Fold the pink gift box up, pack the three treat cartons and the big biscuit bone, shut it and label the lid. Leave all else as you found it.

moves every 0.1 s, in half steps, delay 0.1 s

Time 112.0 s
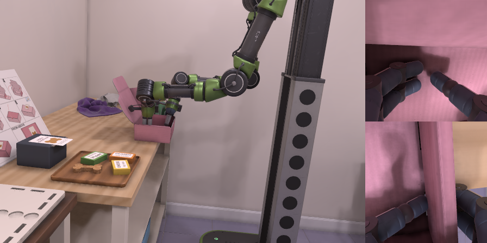C513 R486597651479596518505483598002t500495638i512515645m488515645e582532677 L469595615503597523505477597009t500514646i512488646m488488647e549528572

R500528506494500497500t500506500i500485495m500487495
R500524506489500498500t500503501i500488496m500489496
R500520508483498498500t500500502i500490497m500491497
R500518508480498498500t500499503m500492498
Rt500498503i500492498m500493498
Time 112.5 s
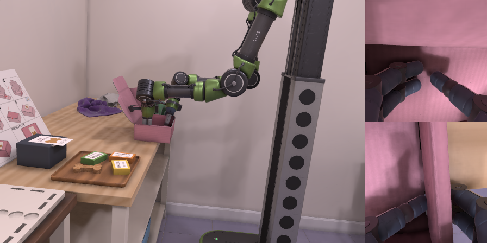C513 R486597651479597512505489599003t500495638i512515645m488515645e582532678 L469595615503597523505477597009t500514646i512488646m488488647e549528572

Rt500498503i500493498m500494498 Li500478506
R500520503496500499500i500494498
Rt500498503m500495499
hold
Rt500497503m500496499
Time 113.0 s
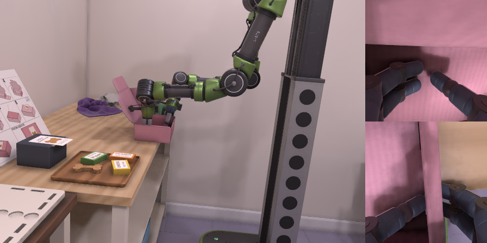C513 R486597651479597506505494600004t500494639i512515646m488514645e583532678 L469595615503597523505477597009t500514646i512488646m488488647e549528572

R500520503i500495499
Lm500484505
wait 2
R501516501499500510500i500495498
R503512500498502523500
R504506498499502534500
R503502497499502537500 L507526498i500478507
R503502497499500528500 L507504501
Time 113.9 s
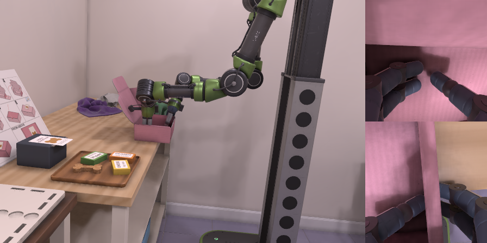C513 R486597651470595506506495600005t500493640i512515646m488514645e588532679 L469595615503597523505477597009t500514646i512488646m488488647e549528572

Rt500500502m500495499 L506478505502500491500
L508444521507500493500
L508416542511500494500m500492502
Rt500502500i500494499 L509396570514498496500i500500499m500507498
L514396596513500498500i500515495m500513496
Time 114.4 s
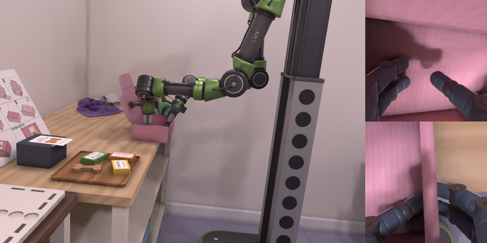C513 R486596651458591506506497600005t500492642i512515646m488514646e595532680 L470589618506596526504474596025t500514646i512469653m488473651e550529572

L515418618510500498500i500518494m500513496
L513446632i500514495m500508497
Rt500503499i500493498m500494499 L510470635501500499500
L511488628499500499500m500502499
L508506602
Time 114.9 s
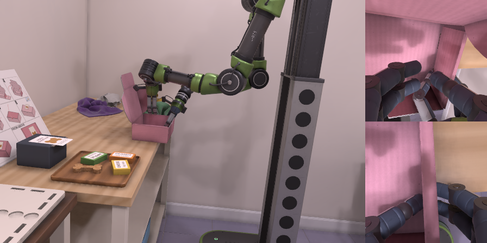C513 R486596651458591506506497600005t500492642i512514646m488514646e595532680 L472574640507595531503469595010t500514646i512487647m488487647e548528577

L508522569499500501500
L503534535
L504540514
L500542503
Rt500505498i500494498m500496498 L501540499
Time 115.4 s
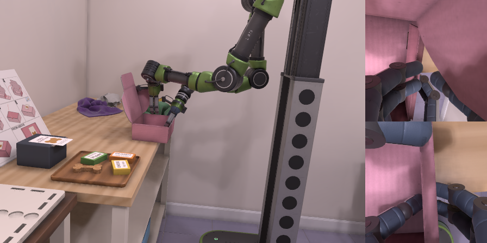C513 R486596651458591506506497600005t500491642i512514646m488513646e595532680 L473578654507595529503470595009t500514646i512488646m488488647e546526582

L503536497
Li500494504m500495503
Li500490506m500492505
Li500486507m500489506
Li500484508m500486507
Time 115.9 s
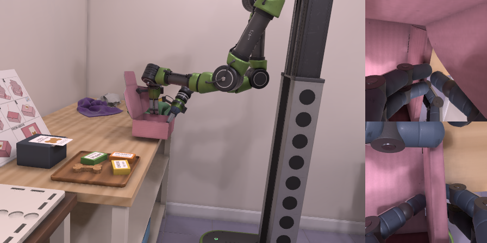C513 R486596651458590506506497600005t500493642i512516647m488514646e595532680 L472580654506595530503470595000t500514646i512498642m488496642e545526583

Li500481508m500484507
Li500479508m500483507
Li500478508m500482507
Li500476509m500481508
Li500475509m500480508
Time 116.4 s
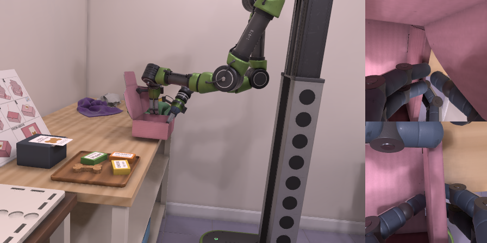C513 R486596651458590506507497600005t500493642i512516647m488514646e595532680 L472580654505595530503469595001t500514646i512496643m488494643e545526583

L503524497i500474509m500479508
L505510497497504497500i500473508m500478507
L508494491497510497500i500472508m500478507
L509478481499510499500i500473507m500478506
L508466461499508501500i500476506
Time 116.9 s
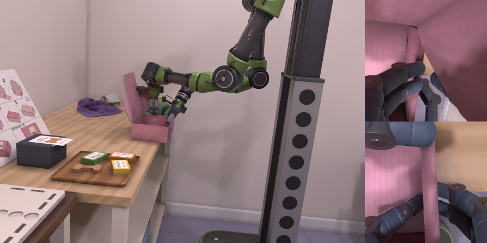C513 R486596651458590506506497600005t500492642i512515647m488514646e595532680 L472578654506595530505470595008t500514646i512489646m488488647e545526583

L506468430499504507500i500491502m500497501
L503478401498502517500i500514497m500512497
L505504378497500530500i500519495m500515496
L501522367495500541500i500515495m500512496
L498538364496498550500i500508497
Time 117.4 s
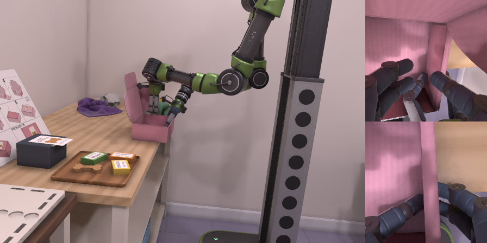C513 R486596651458591506506497600005t500492642i512515647m488514646e595532680 L473574641500596529510471595015t500514646i512480650m488482649e552529577

L496548370494498551500
L492566398495498541500
L485580430497500527500
L484584461498500514500
L485578481
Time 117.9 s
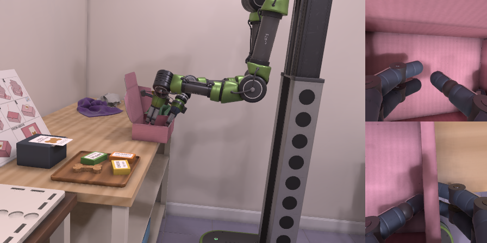C513 R486596651458591506506497600005t500492642i512515647m488514646e595532680 L471584618472592527517477596009t500514646i512488647m488488647e568532569

L490568493
L494560497
L499542499
L503532500
Lm500492506
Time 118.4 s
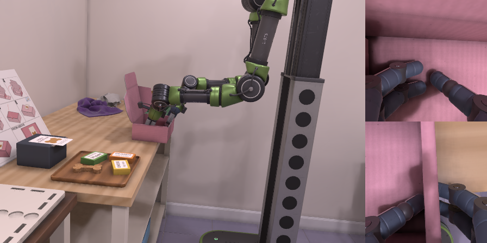C513 R486596651458591506506496600005t500492642i512515647m488514646e595531680 L468596615468591526518478596005t500514646i512488647m488495642e565532569

Lm500489507
Lm500486509
Lm500484510
R499500501500500500500 Lm500482510
Li500499501m500480511
Rm500496499 Lm500478512
Li500498501m500476512
Ri500495498 Li500499500m500474512
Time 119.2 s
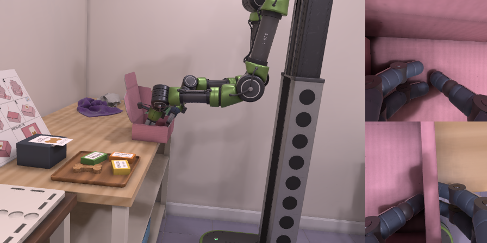C513 R486596651458590506507496600005t500492642i512515647m488514646e595532680 L468596615469591526518478596004t500514646i512488647m488497642e565532569

R500502500t500502499i500498499m500498499 Lm500472512
R500504500t500499500i500501500m500501500 Lm500471511
Rt500498500i500502500m500502500 Lm500470511
Rt500497500i500503500m500503500 Lm500469510
R500504500t500495501i500504500m500504500 Li500501500m500467510
Rt500487502i500507500m500507500 Lm500466510
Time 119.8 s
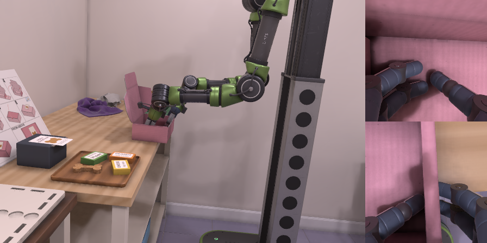C513 R486596651458590506507496600009t500491642i512518647m488517646e595532680 L468595615469591527518478596005t500514646i512488647m488496643e565532569

Rt500483503 Lm500465510
R500504500t500481504 Lm500464510
Rt500483504m500502500 Lm500464509
Rt500485504 Lm500463509
Rt500486503m500501500 Lm500463509
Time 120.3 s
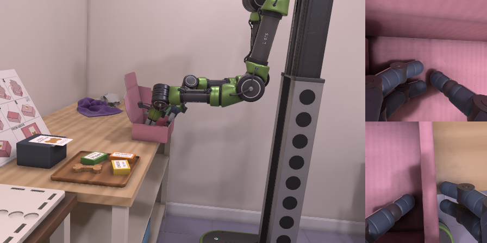C513 R487596651457590506507497600029t500477644i512524647m488523646e595532680 L468595615469591527518478596005t500514646i512488647m488494644e565532569

Rt500487503 Lm500462509
R499508499 Lm500462509
Lm500461509
hold
R499506499t500489502i500501500m500501500
R499488499499502499500 Lm500460508
R499464501497502497500t500489502i500503500m500503500
R497436503492500500500 Lm500459508
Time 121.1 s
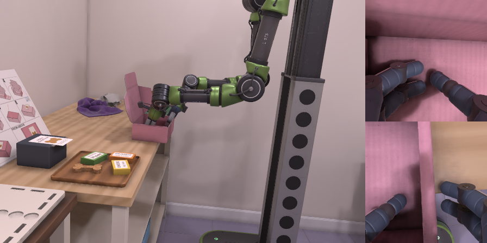C513 R487595651458591505507498600042t500466647i512525647m488524646e595532680 L468595615469591527518478596006t500514646i512488647m488493643e565532569

R497412506487496502500t500500499i500505499m500505500 Lm500458509
R498398509481488507500t500505498 Lm500458509
R492392512472478510500i500504500m500505500
R481402515466466517500m500503500
R464420519463456526500t500499500i500504501m500504500 Lm500458509
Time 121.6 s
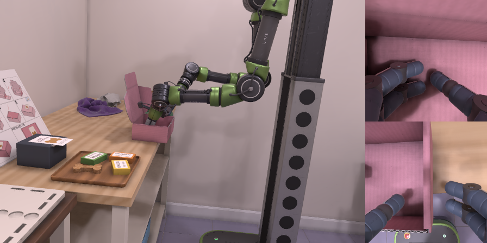C513 R487577652455589491500510600047t500466646i512530646m488530647e597531679 L468595616469591527518478596006t500514646i512488647m488493643e565532569

R453436522462450530500i500503500
R445446523461450535500i500503500
R431452514465456530500t500499500m500502500
R416458500473466524500 Lm500457509
R430476470484478515500
